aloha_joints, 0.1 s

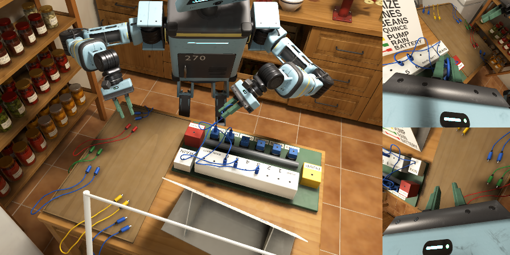R joints 94 80 -57 127 -93 70 36, 468 -316 193, 47 30 -83, 25 -95 -20, 29. L joints 92 40 -52 115 -95 65 4, 505 48 236, 26 -76 -60, -91 -40 11, 13. Torso joints 419. Base. Camera 1311 -75 1023, -68 0 -73, 0 100 1
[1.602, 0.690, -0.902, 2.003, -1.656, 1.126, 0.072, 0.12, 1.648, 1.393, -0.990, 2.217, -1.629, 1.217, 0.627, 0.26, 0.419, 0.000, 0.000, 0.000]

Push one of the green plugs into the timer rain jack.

[1.562, 0.809, -0.893, 2.073, -1.691, 1.131, 0.025, 0.00, 1.652, 1.383, -1.023, 2.162, -1.649, 1.303, 0.702, 0.26, 0.420, 0.000, 0.000, 0.000]
